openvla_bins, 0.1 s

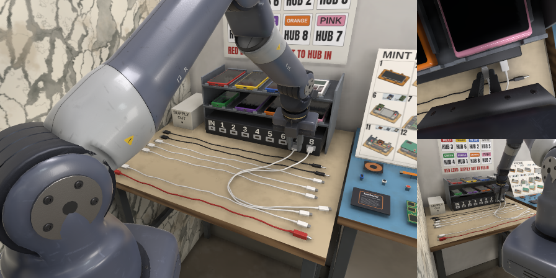R 255 20 819, 21 70 69, 87 19 -45, 15. Base. Camera 471, -7 -87 -49

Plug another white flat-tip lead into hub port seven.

129 127 129 128 128 128 0 128 128 128
